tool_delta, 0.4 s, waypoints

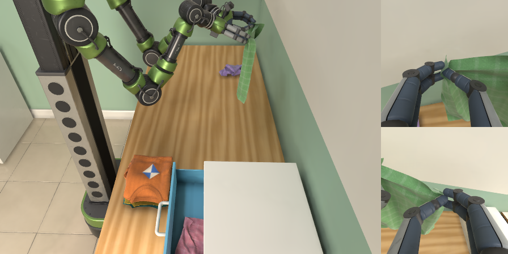R 207 514 1071, 90 34 -29, -14 -40 -90, 0, tips 0 -2 141, 12 6 145, -12 2 143. L 251 515 1204, 98 20 -1, -9 41 -91, 0, tips 0 5 141, 12 -8 145, -12 -6 144. Base. Camera 1765, -1 67 74, 100 1 0

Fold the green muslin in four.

R486492505t500512494i500486494m500492496 L485507504t500487493i500515493m500512494 B500500500
